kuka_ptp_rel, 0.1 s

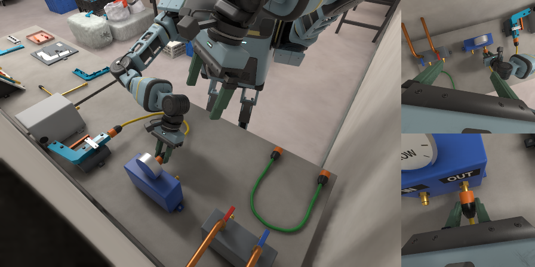R joints 97 20 -80 95 -139 94 86, 589 -82 66, 49 -14 -86, -27 -96 0, 31. L joints 163 14 -125 61 140 -77 172, 614 98 426, 26 -24 -94, -68 -73 0, 110. Torso joints 402. Base. Camera 940 237 718, -59 -27 -76, -39 92 -3

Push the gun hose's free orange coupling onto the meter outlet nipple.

R: PTP_REL {A1 0.14, A2 -0.12, A3 0.11, A4 -1.26, A5 0.11, A6 -0.73, A7 -0.86}
R: GRIP(0.3)
L: PTP_REL {A1 -0.07, A2 -0.04, A3 0.00, A4 -0.13, A5 0.01, A6 -0.03, A7 -0.06}
